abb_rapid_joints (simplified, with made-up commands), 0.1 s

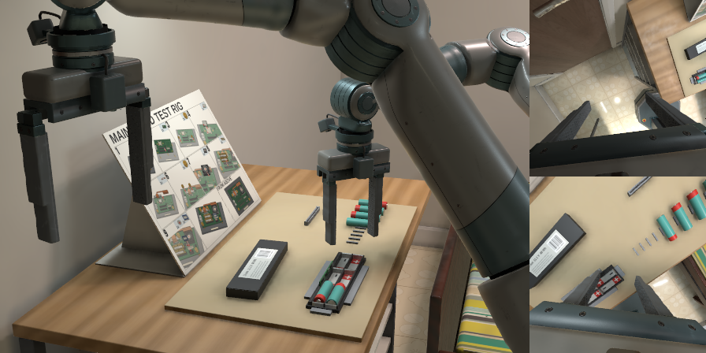R joints 124 32 -115 104 -63 79 -86, 570 -155 63, 0 0 -100, -50 -86 0, 81. L joints 142 -9 114 71 38 97 126, 559 457 307, 0 0 -100, 0 -100 0, 128. Torso joints 454. Base. Camera -47 962 599, 56 -76 -32, -81 -59 -1
T_ROB_R: MoveAbsJ [124.4,31.9,-114.5,104.2,-62.9,79.2,-86.4], v10, fine, tool0;
T_ROB_R: g_MoveTo 81.0;
T_ROB_L: MoveAbsJ [142.1,-8.9,114.0,70.5,38.1,97.4,126.2], v10, fine, tool0;
T_ROB_L: g_MoveTo 128.0;
Set_torso [453.5];
Set_base [0.0,0.0,0.0];

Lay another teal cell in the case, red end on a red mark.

T_ROB_R: MoveAbsJ [125.6,35.1,-117.9,101.6,-62.7,79.6,-80.5], v200, fine, tool0;
T_ROB_L: MoveAbsJ [142.2,-8.8,113.9,70.4,38.0,97.6,126.3], v10, fine, tool0;
Set_torso [452.7];
